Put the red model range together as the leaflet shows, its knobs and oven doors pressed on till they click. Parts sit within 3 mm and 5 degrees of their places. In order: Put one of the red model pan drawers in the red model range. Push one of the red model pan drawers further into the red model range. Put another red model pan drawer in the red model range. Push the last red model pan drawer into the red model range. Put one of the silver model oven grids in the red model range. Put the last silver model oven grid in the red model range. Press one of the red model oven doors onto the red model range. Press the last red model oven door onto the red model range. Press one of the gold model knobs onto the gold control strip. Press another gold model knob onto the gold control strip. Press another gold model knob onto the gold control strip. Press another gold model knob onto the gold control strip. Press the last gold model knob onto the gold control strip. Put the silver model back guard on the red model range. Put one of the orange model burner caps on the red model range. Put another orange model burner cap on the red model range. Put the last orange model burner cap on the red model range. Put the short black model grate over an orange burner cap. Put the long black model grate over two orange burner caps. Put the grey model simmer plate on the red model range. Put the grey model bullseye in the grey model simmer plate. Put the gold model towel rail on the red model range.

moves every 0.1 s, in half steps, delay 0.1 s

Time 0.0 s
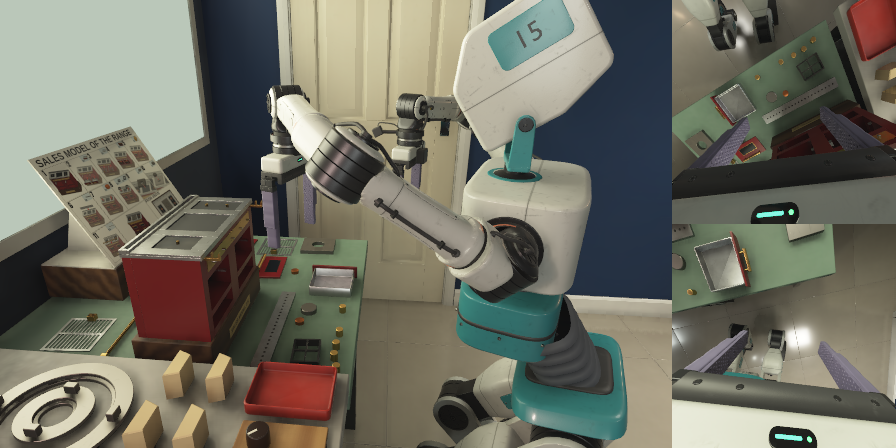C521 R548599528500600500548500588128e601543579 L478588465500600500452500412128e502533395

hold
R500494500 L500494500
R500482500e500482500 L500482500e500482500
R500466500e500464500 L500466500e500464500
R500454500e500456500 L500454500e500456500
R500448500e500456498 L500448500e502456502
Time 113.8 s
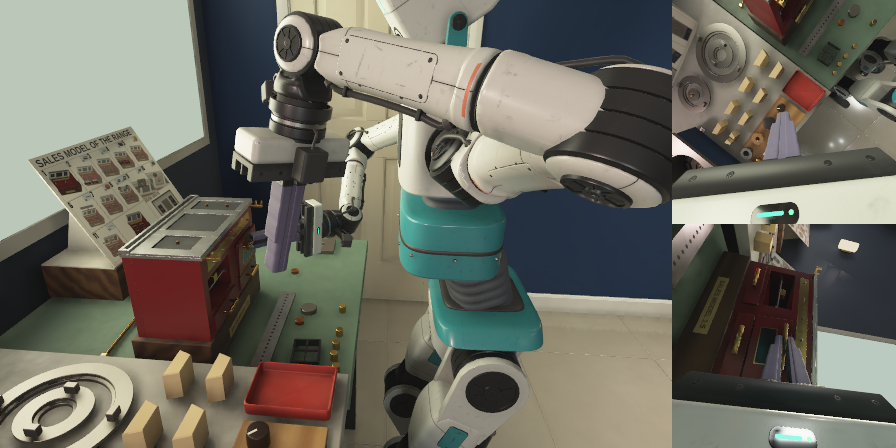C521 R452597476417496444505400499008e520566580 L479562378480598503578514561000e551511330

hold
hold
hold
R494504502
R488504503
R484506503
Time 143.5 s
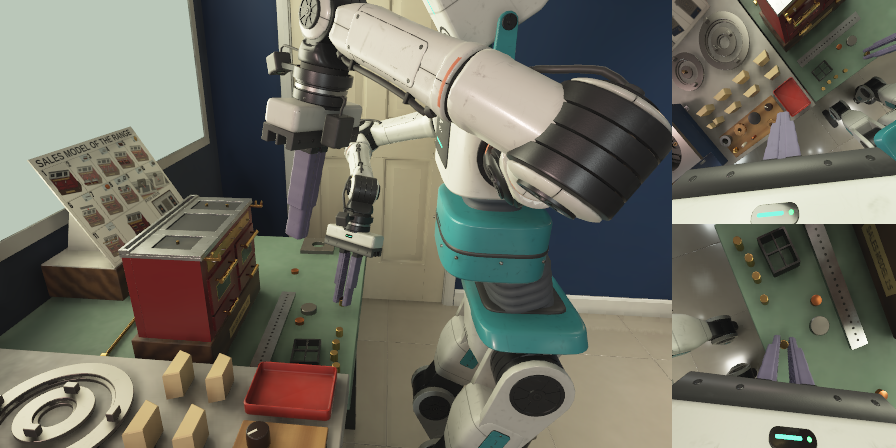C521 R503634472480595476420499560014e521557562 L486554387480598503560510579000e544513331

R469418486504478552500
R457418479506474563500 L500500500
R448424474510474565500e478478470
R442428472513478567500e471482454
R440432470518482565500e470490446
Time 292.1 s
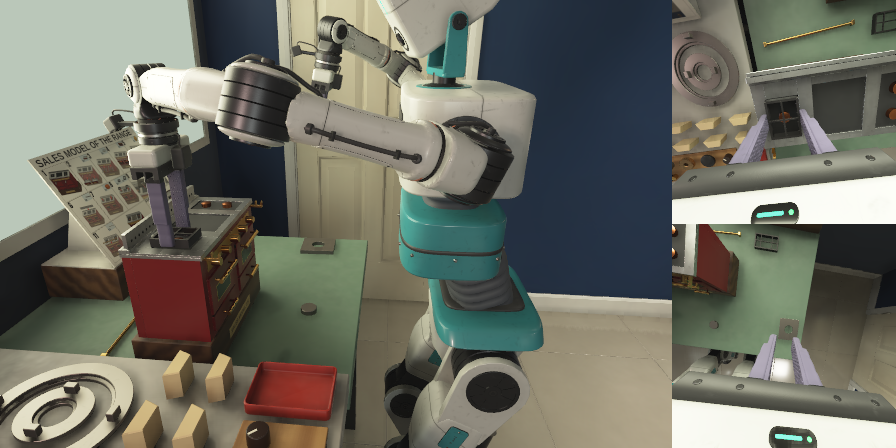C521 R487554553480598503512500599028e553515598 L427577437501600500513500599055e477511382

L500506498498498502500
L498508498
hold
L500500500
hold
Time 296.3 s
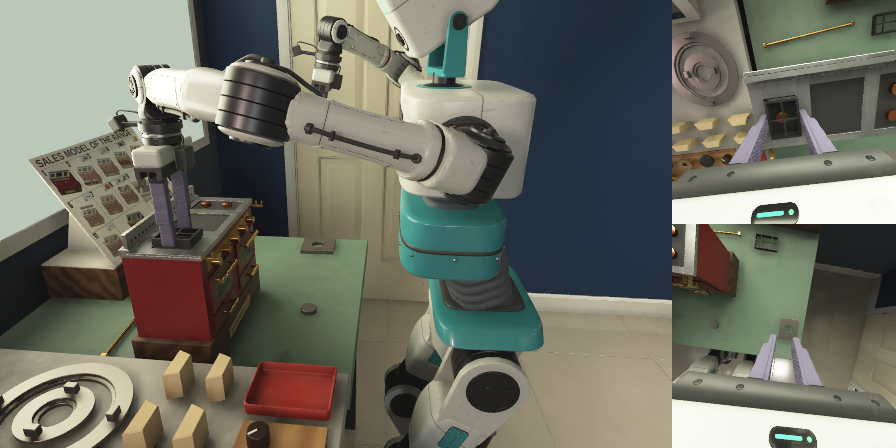C521 R487554553480598503512500599028e553515598 L427578438500600500512500599055e477512382

L500508500
L500500500
hold
hold
hold
hold
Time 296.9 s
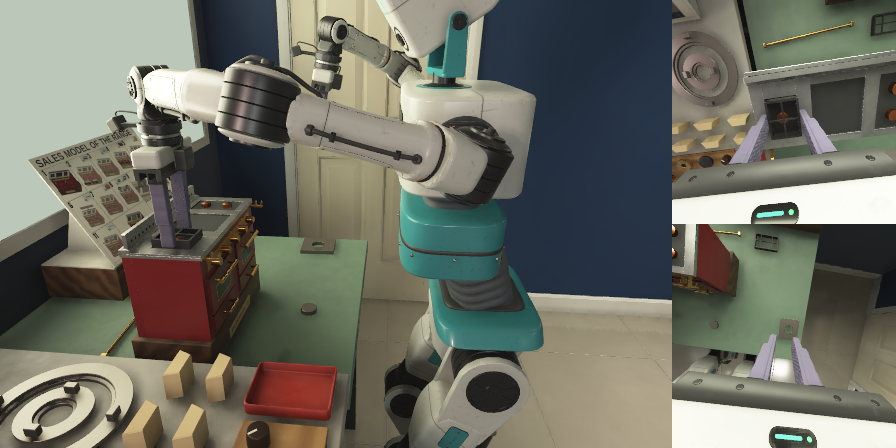C521 R487554553480598503512500599028e553515598 L427578438500600500512500599055e477512382

hold
L502496502
L502494500
L500494498
L498496494
L498498494500500498500
L500498496
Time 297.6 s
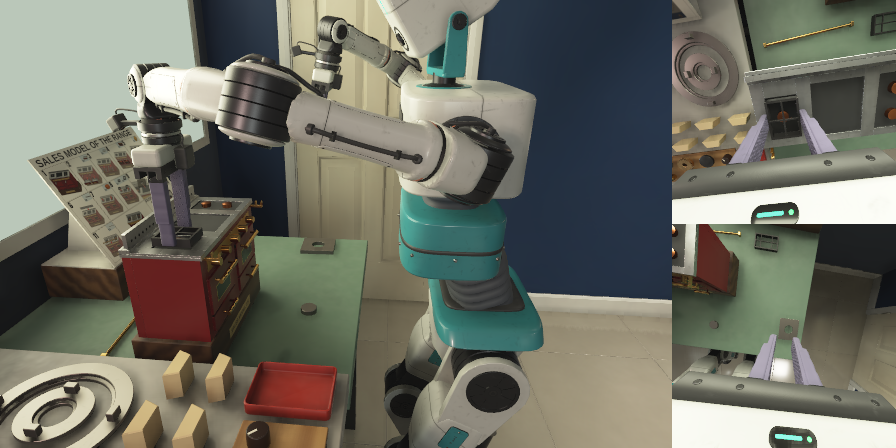C521 R487554553480598503512500599028e553515598 L427577437500600500512500599055e477511381

L500500498498500500500
hold
hold
hold
L500500500
L500502500
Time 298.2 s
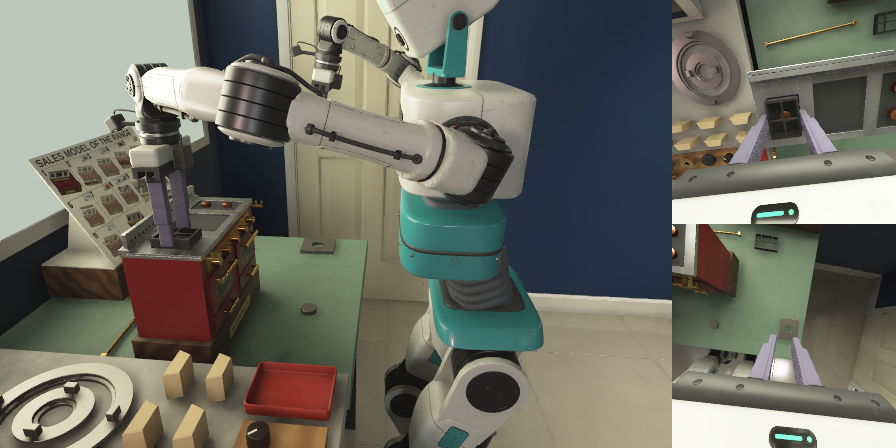C521 R487554553480598503512500599028e553515598 L427577437500600500512500599055e477511382

L500506500
L500508498
L500506498502500500500
L500508498
hold
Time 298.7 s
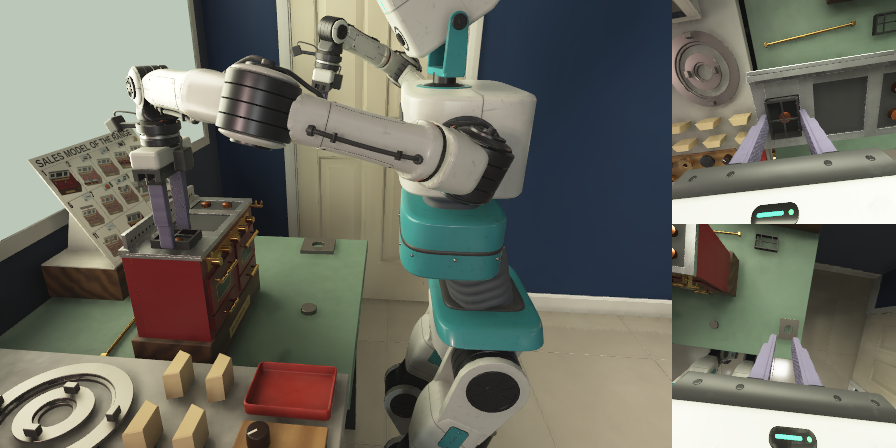C521 R487554553480598503512500599028e553515598 L427578437500600501512499599055e477512381

L500500500
hold
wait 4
L500496500
L500494500
L498494502
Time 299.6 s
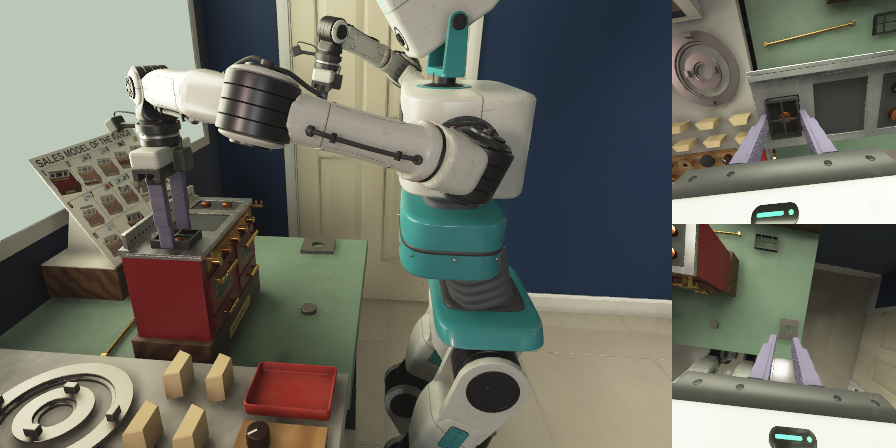C521 R487554553480598503512500599028e553515598 L427578437500600500512500599055e477512381

L494496504
L494498504
L496500504498502500500
hold
hold
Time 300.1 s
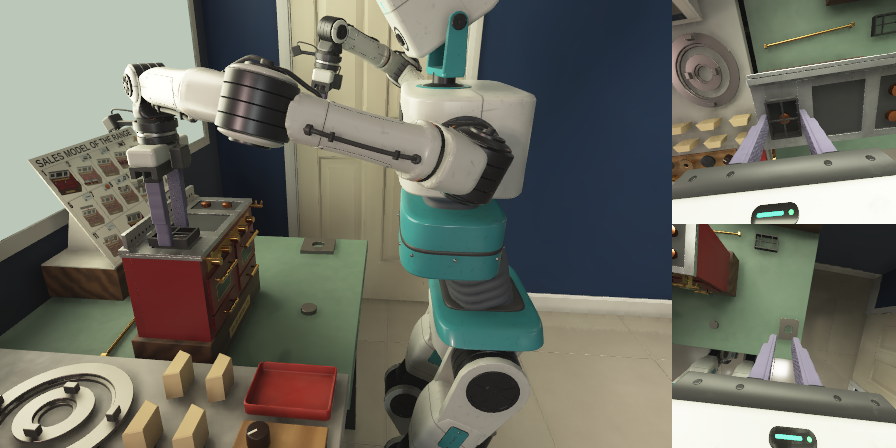C521 R487554553480598503512500599028e553515598 L426577437500600500513500599055e477512383

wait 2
L500500500
L500502500500498500500
L498506500
L498508500502498502500
L500506500
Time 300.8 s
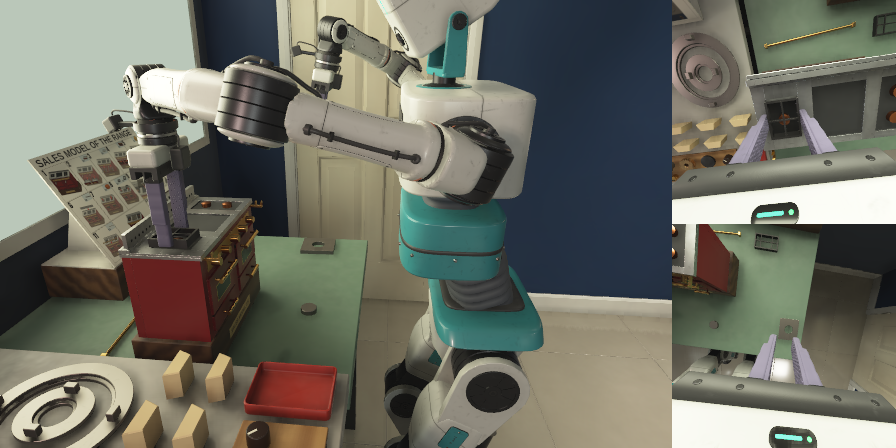C521 R487554553480598503512500599028e553515598 L426578437500600500512500599055e477512383

L500508498
hold
L500500500500500500500
L500500500500500498500
hold
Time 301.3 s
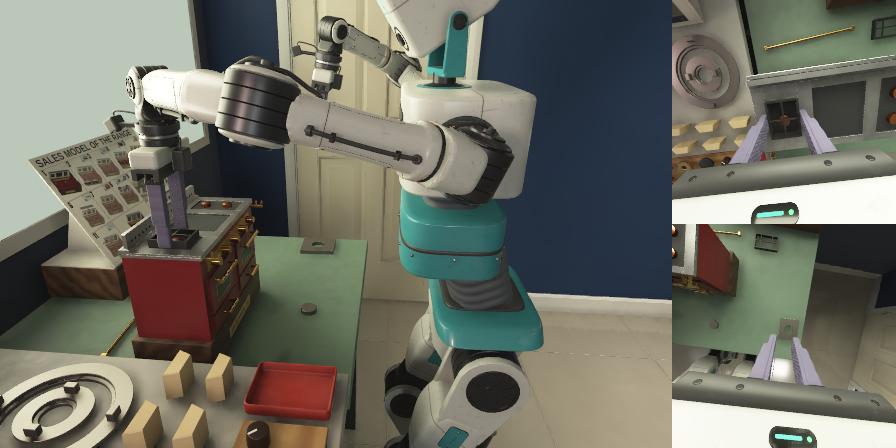C521 R487554553480598503512500599028e553515598 L425578438498600501512500599055e477512382

hold
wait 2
L502498500
L502494500500500498500
L504494498
L508494499
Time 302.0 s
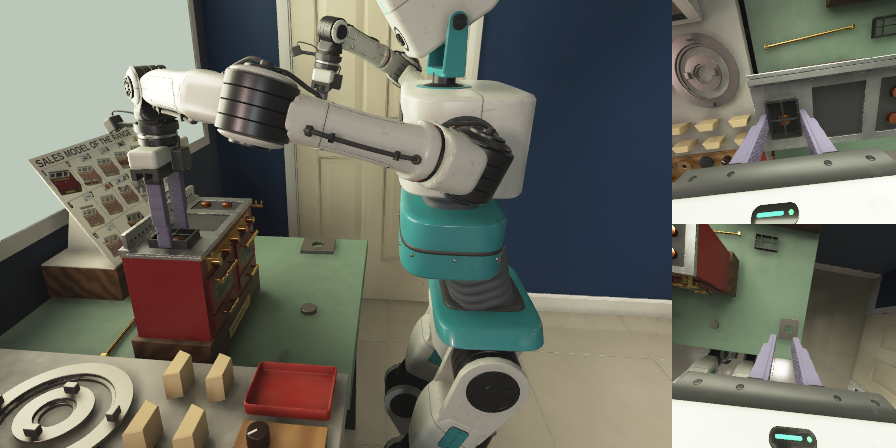C521 R487554553480598503512500599028e553515598 L426578437500600501512499599055e477512382

L510496499498502500500
L510498499
L510500499
L506500498500500498500
L502500500
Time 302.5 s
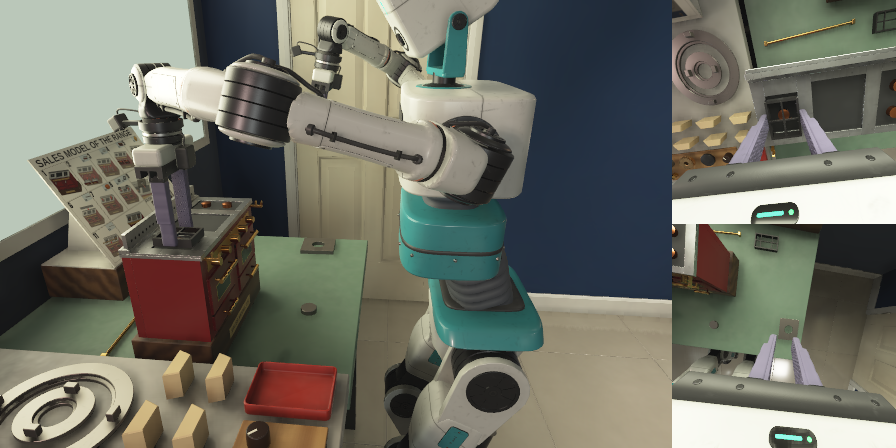C521 R487554553480598503512500599028e553515598 L428577437500600500513500599055e478511381

hold
hold
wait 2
L500502500
L500506500500500502500
L500508500
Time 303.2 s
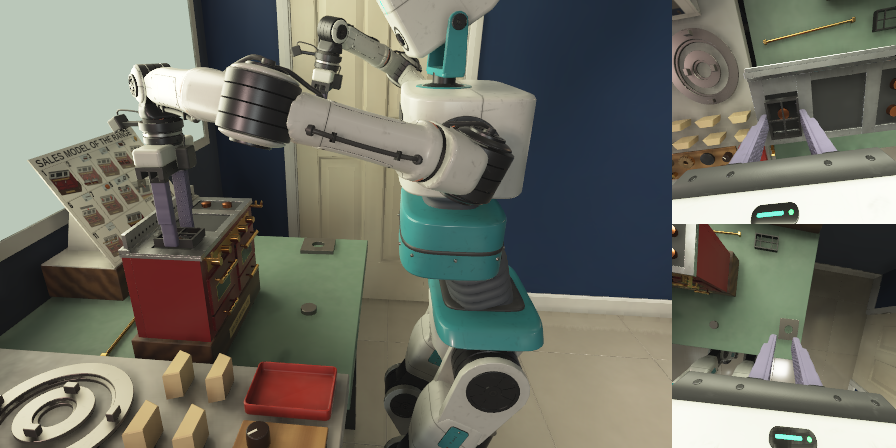C521 R487554553480598503512500599028e553515598 L428577437501600500513500599055e477512381

L500506500
L500508500
L500500500500500500500
hold
hold
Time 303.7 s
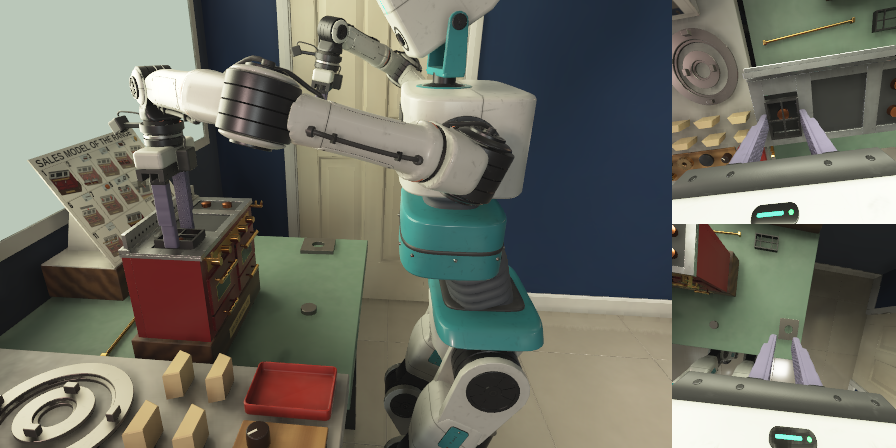C521 R487554553480598503512500599028e553515598 L428578437500600500513500599055e478512381

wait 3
L500496500
L500494500
L496492500
L492496499
L492498499
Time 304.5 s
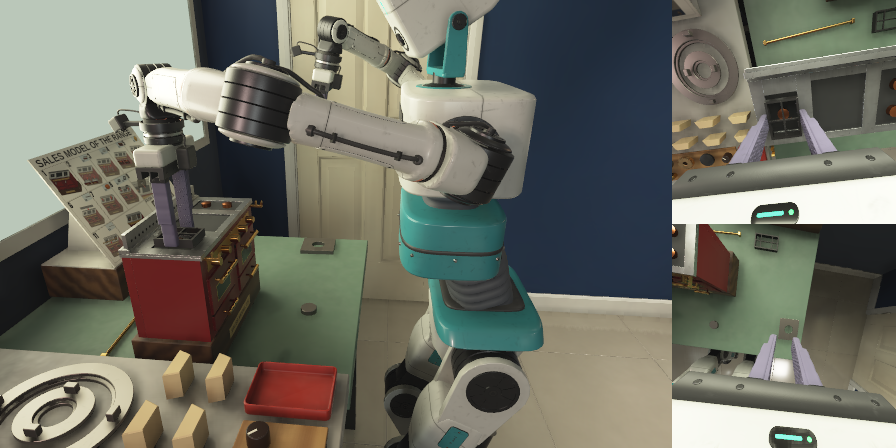C521 R487554553480598503512500599028e553515598 L428577437500600500513500599055e478512381

L494500502
hold
hold
hold
L500500500
L500502500
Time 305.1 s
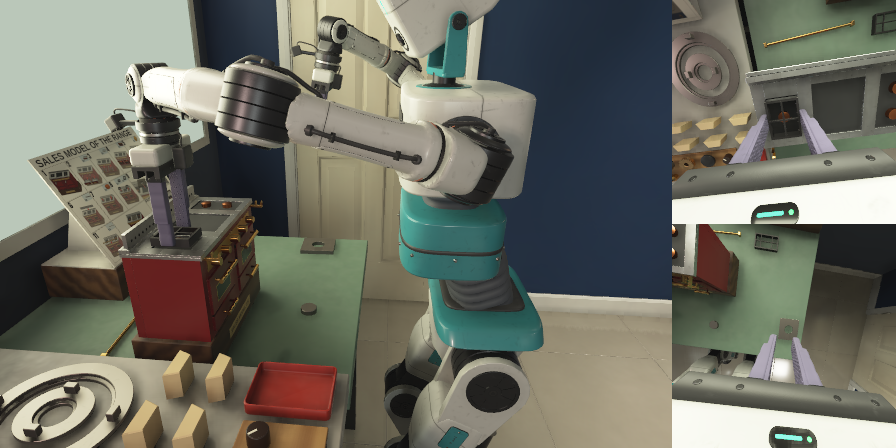C521 R487554553480598503512500599028e553515598 L427577437500600500513500599055e477512382

L500506500
L500508500
L500506500
L500506500
hold
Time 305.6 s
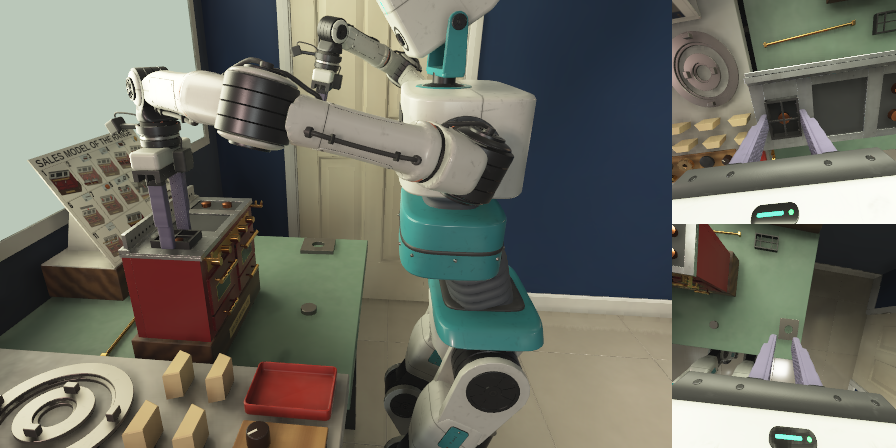C521 R487554553480598503512500599028e553515598 L427579437500600500513500599055e477512382

hold
L502502500500500500510
L502502500500500500507
hold
hold
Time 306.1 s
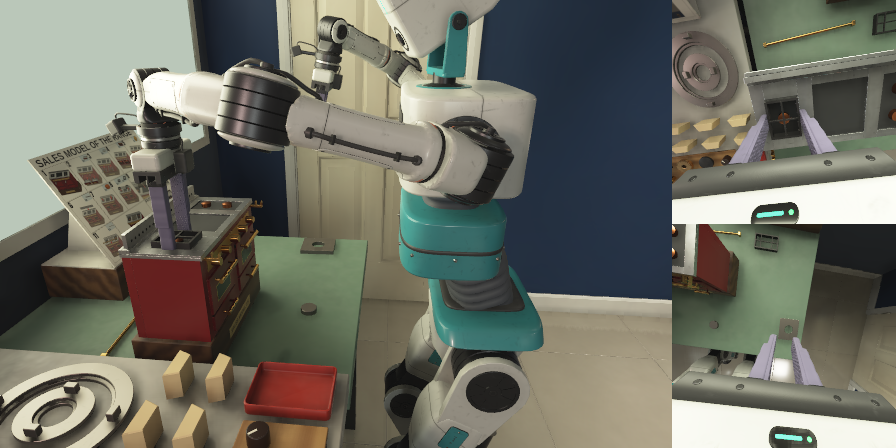C521 R487554553480598503512500599028e553515598 L427579437500600500513500599055e477513381

hold
hold
L500498500
L498492500
L498482500
L500466500
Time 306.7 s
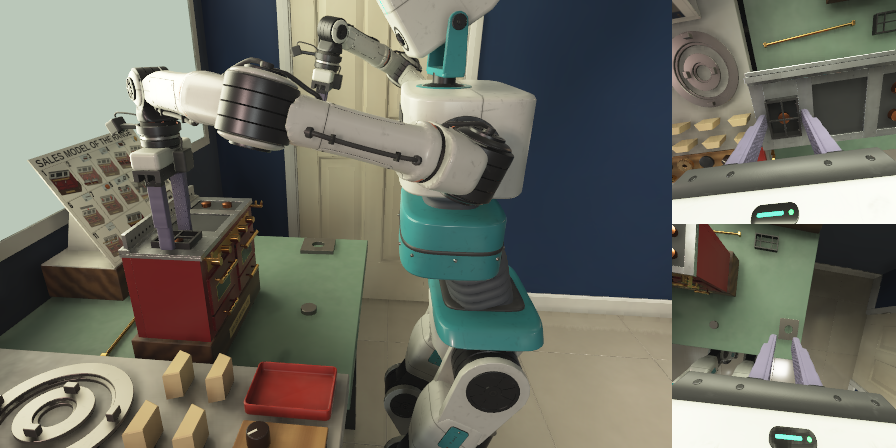C521 R487554553480598503512500599028e553515598 L427578437500600500513500599062e477512381

L500454500
L500456500
L500468500
L500482500
hold
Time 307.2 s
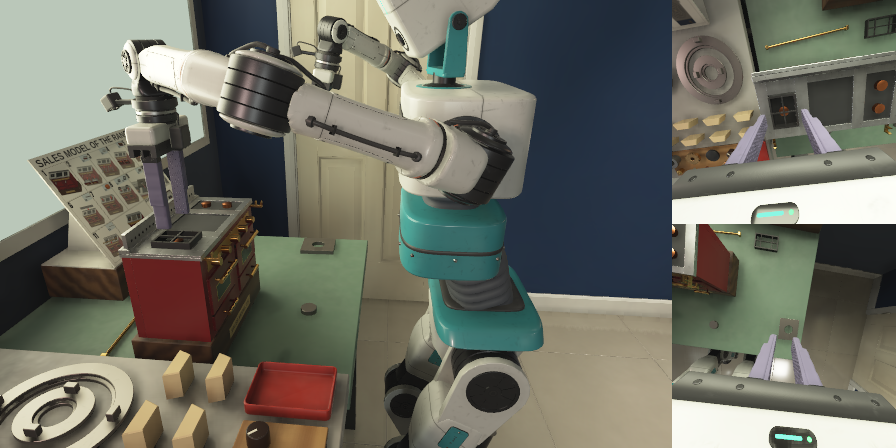C521 R487554553480598503512500599028e553515598 L427568437500600500513500599062e478509383

hold
hold
R486510497500500504540 L511498487500500502500
R466524492502500506540 L526492472500500506500
R443544484501500508540 L546484447501500508500
R421560481501500510540 L565478428501500508500
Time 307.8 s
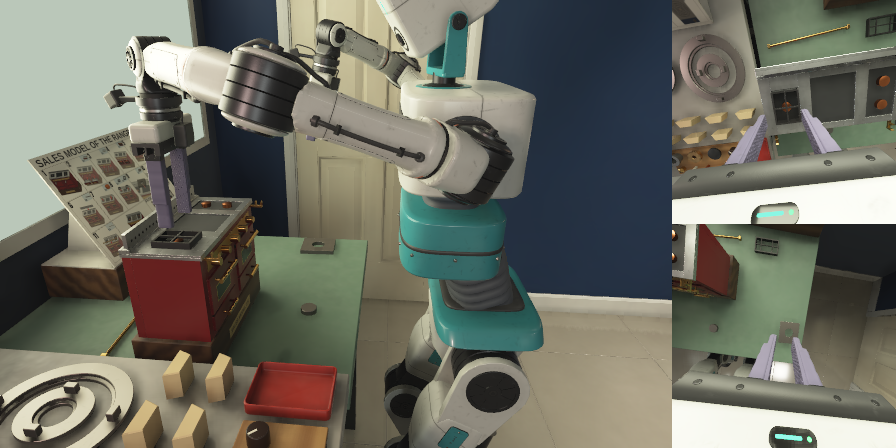C521 R484557553478598503512500599028e552515597 L429567434498600500513500599062e480507378

R409572478501500512540 L576474417501500508500
R403576477501500512540e443492482 L580474415501500508500
R403576477501500512540 L582474413501500508500
R403574477499500512531 L582472413502500506500e584520414
R403576479499500510500 L580474415500500506500e585524426
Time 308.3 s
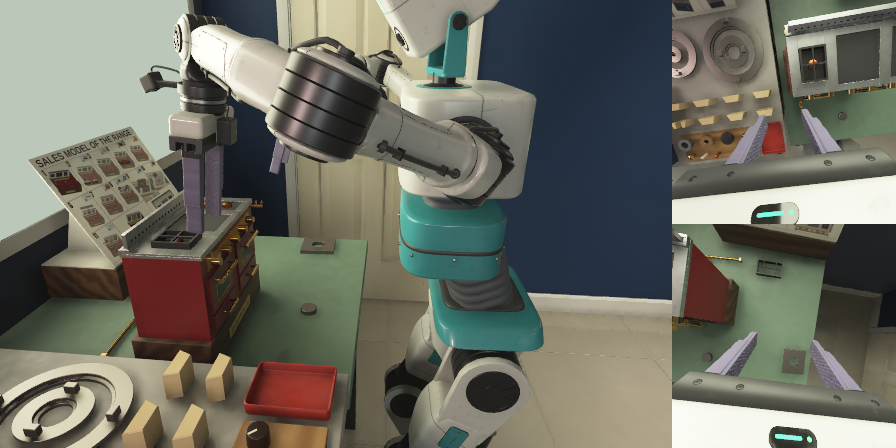C521 R459576547470595504512499599106e537514593 L450560413487599502513500599062e499509350

R403578479501500510500 L573476423500500506500
R403578477501500512500 L554482442500500506500
R403578477501500512500 L533490462500500504500
R405578481499500510500e433532455 L515494481
R405580481499500510500e437534452
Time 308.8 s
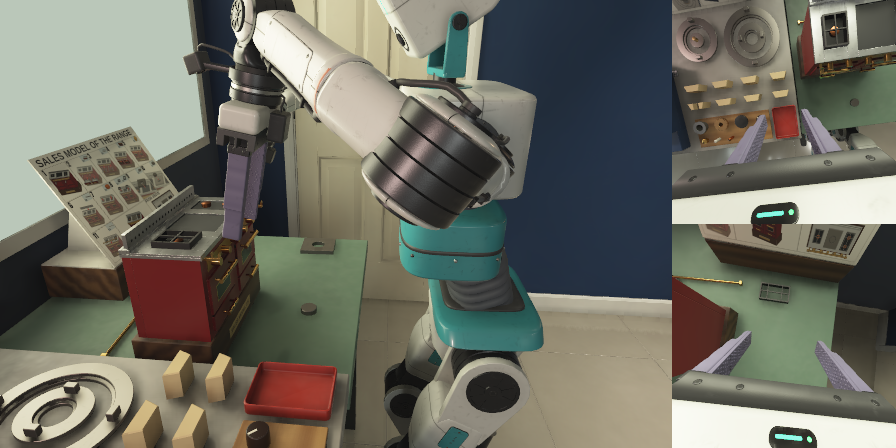C521 R433598540462592505512499599116e516519583 L466555395480598503513500599062e518517335

R405580481501500512500 L500500500
R407580482501500512500
R411578484501500512500
R419574488501500512500
R440558494501500510500
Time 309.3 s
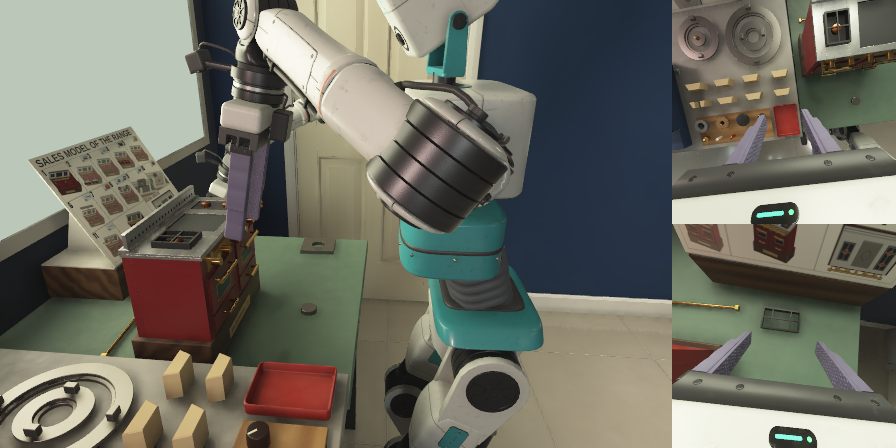C521 R408620535455589506512500599116e499533567 L467554394480598503513500599062e518517335

R464538498
R482516501500500506500
R494504502500500504500
hold
hold
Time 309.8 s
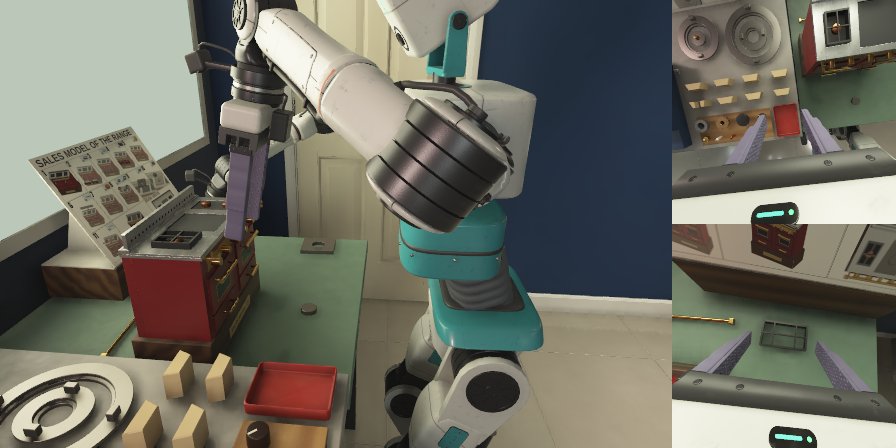C521 R399629534450587506512500599116e495541560 L467554394480598503513500599062e518517335

R494506502
R488516503
R482528503e490516475
R478536502500498500500
R480536503
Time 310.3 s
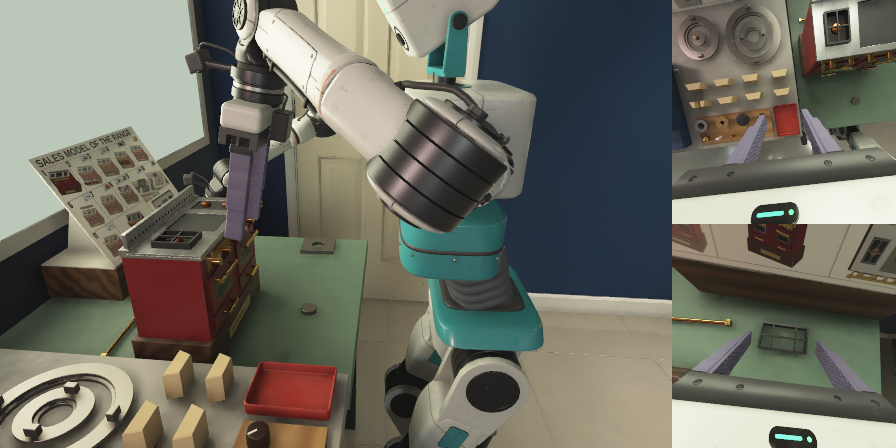C521 R397633535450587506512500599116e494544557 L467554394480598503513500599062e518517335

R484532503
R488520501
R492510499
R496506502
hold
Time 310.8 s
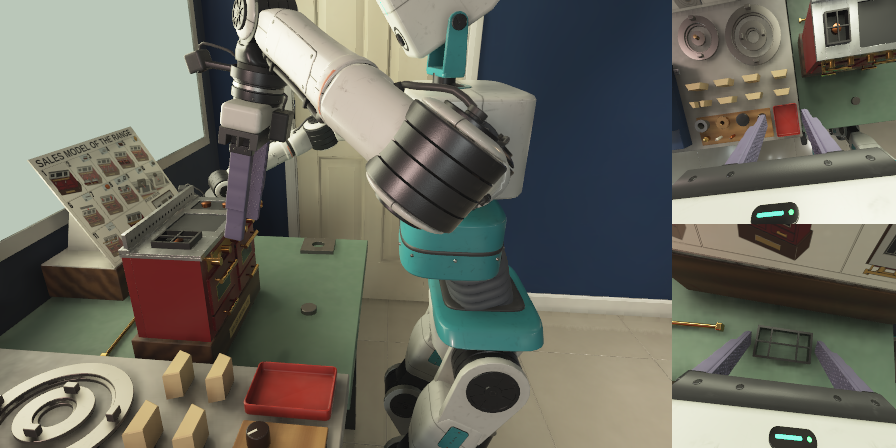C521 R393640535451587505511500599116e492551550 L467554394480598503513500599062e518517335

hold
hold
R500498500500500500460
R500498500500500500460
R500500500500500500460
hold
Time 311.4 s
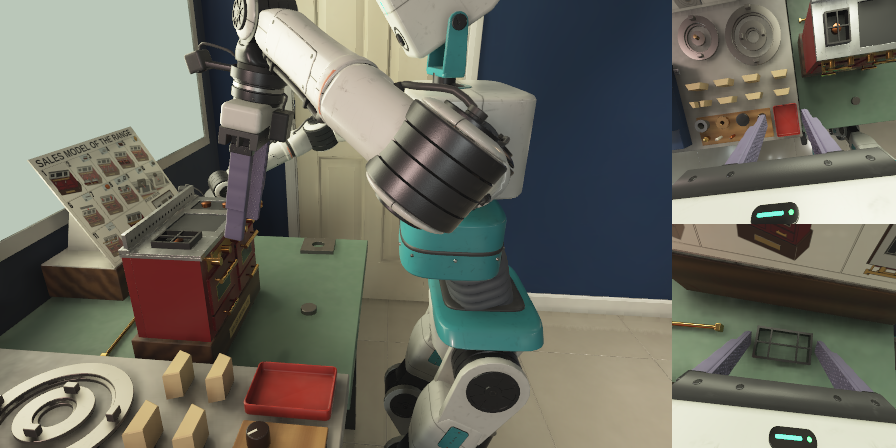C521 R392640535450587505511500599116e492551550 L467554394480598503513500599062e518517335

hold
R500500500500500500460
R500500500500500500490
R500500500500500500490
R500500500500500500490
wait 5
R500492500
R500482500
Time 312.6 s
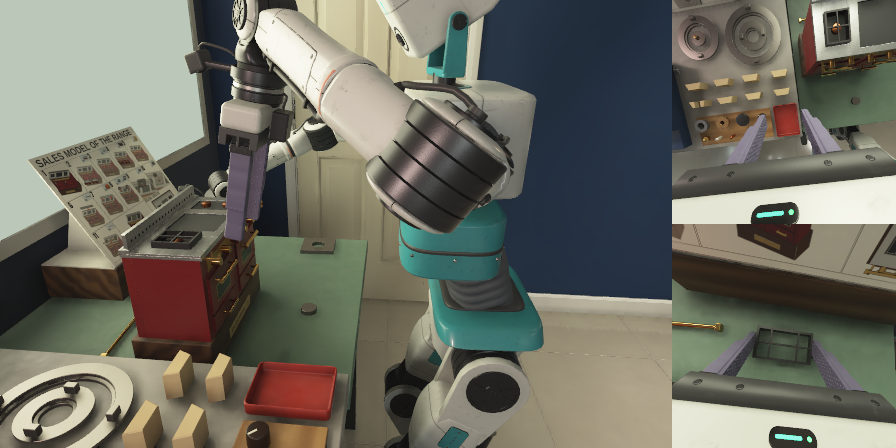C521 R392640535450587505511500599100e492551550 L467554394480598503513500599062e518517335

R498462500
R504448500
R526432506
R553424510e531426572
R581438516
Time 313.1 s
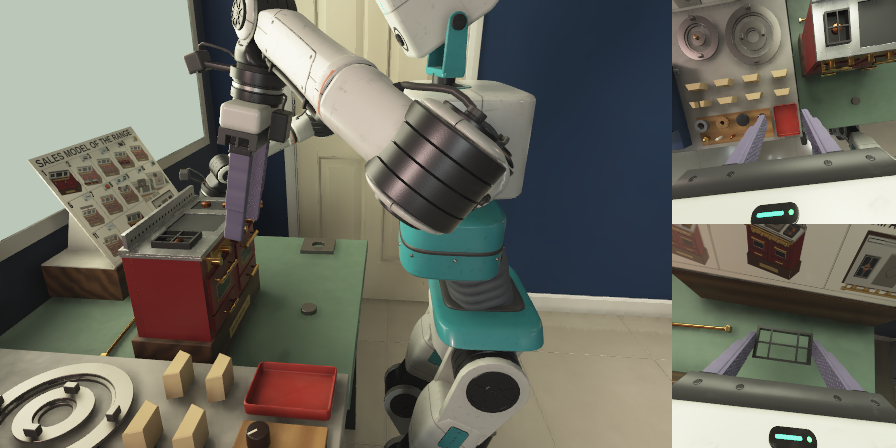C521 R396627536450586506511500599100e494543557 L466554394481598503513500599062e518517335

R603462519
R613486522
R613502522e563482568
R607526519e556496554
R595546517500502498500e549512543
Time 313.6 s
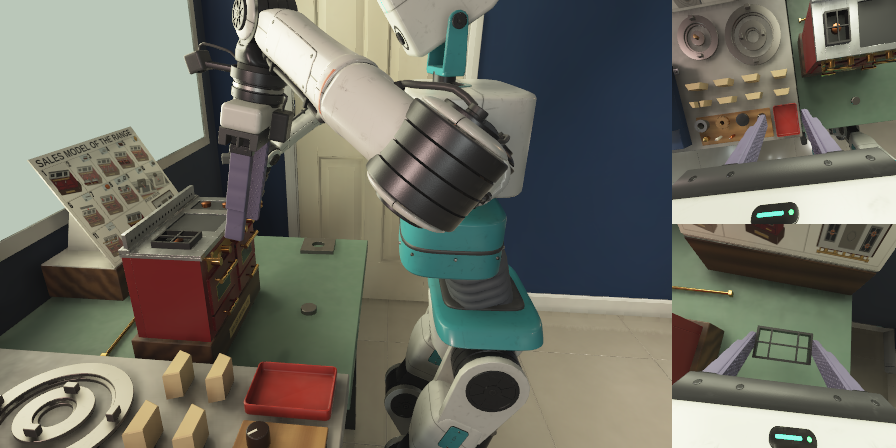C521 R424620541449586506511500599100e509530579 L467554394481598503513500599062e518517334

R563560512e525526522
R526562506e502532504 L500500500
R506548500e494524496
R502528498e494512496
R502510500
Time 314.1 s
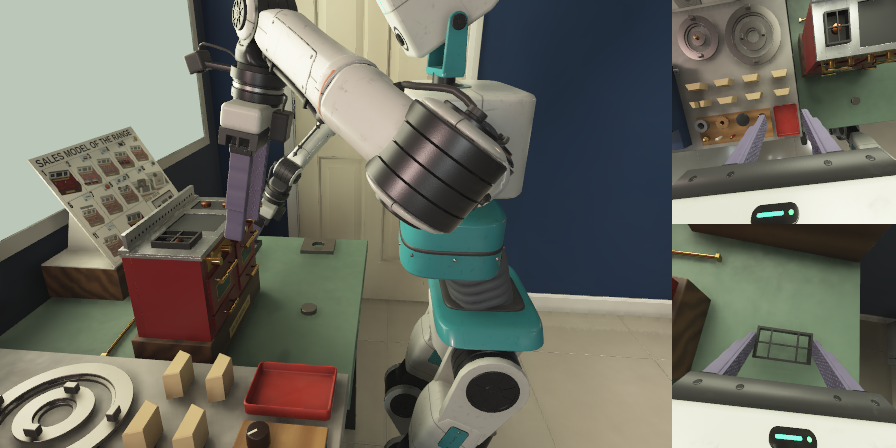C521 R435634543450587506512500599099e515536584 L467555394481598503513500599062e518517335

hold
hold
R500506500
R498514500500498500500
R498518500
R500518500
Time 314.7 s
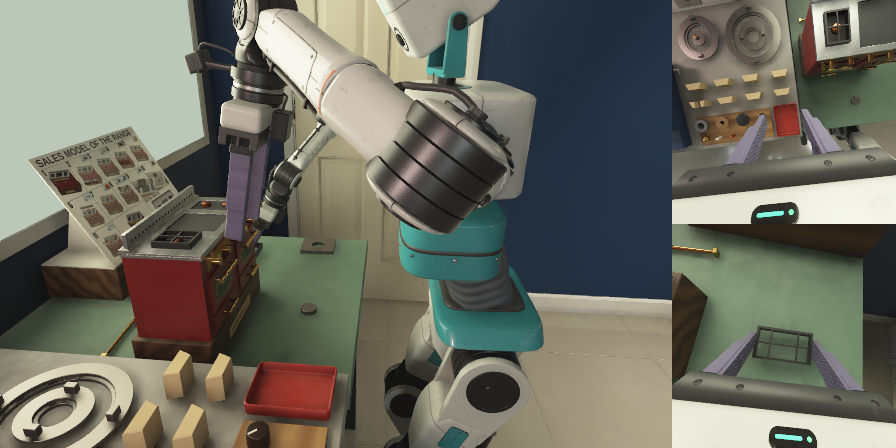C521 R435637544450587506511500599099e514538584 L467554394480598503513500599062e518517335

R500512500
R500506500
hold
hold
hold
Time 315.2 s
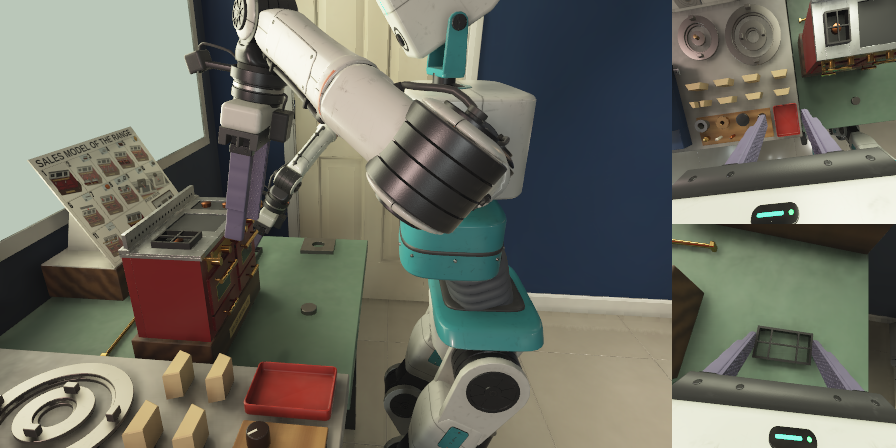C521 R435640544450587506511500599099e514540583 L467554394480598503513500599062e518517335

R500500500498500500512
hold
hold
hold
hold
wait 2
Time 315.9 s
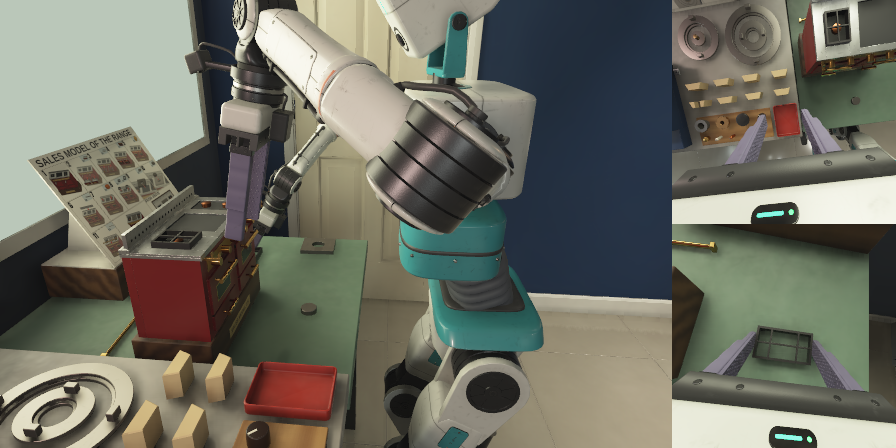C521 R435640544450587505511501599099e514540583 L467554394480598503513500599062e518517335

hold
R502496500
R506488500
R514476499
R522462498
